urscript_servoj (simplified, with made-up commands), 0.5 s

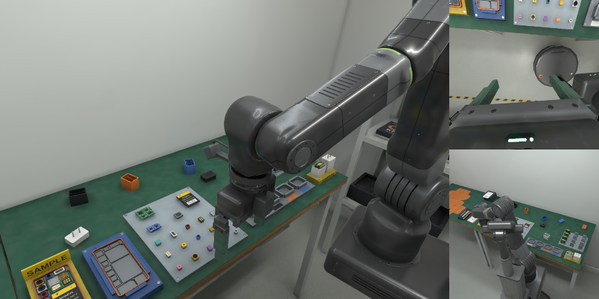R joints -70 25 90 0 65 70, 274 395 246, 0 0 -100, 0 -100 0, 110. Torso joints 475. Base. Camera 73 734 643, 53 -70 -48, -77 -63 6
servoj([-1.2180, 0.4384, 1.5637, -0.0005, 1.1404, 1.2180])
rq_move(0)
set_torso([0.475])
set_base([0.000, 0.000, 0.0000])

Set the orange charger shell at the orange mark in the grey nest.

servoj([-1.2174, 0.4351, 1.5666, -0.0002, 1.1398, 1.2173])
set_base([0.090, 0.104, -0.1094])
